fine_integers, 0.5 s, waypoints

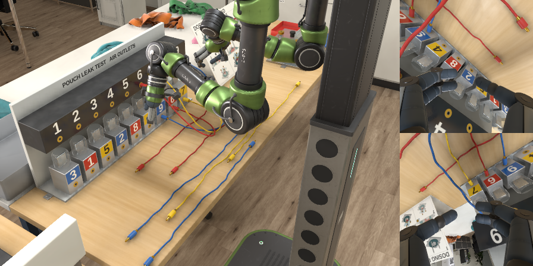R 465 -185 219, 48 -6 -88, 42 89 17, 29, tips 0 -24 130, 12 23 130, -12 22 131. L 474 174 181, 40 -11 -91, -51 80 -32, 29, tips 0 24 130, 12 -22 131, -12 -22 131. Base. Camera -337 1098 971, 45 -68 -58, -85 -53 -2
46537,-18479,21866,6346,25620,790,2878,0,-2369,12953,1151,2260,13050,-1152,2178,13061,47407,17427,18096,-8435,26361,-3263,2863,0,2358,12977,1152,-2239,13075,-1152,-2192,13059,0,0,0

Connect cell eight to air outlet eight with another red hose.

46487,-29366,13949,14576,22251,257,2888,0,-2420,12998,1151,2320,13071,-1151,2167,13069,46645,22225,11154,-15332,22355,-1509,2826,0,2422,12962,1151,-2211,13063,-1152,-2164,13047,5,-1,0
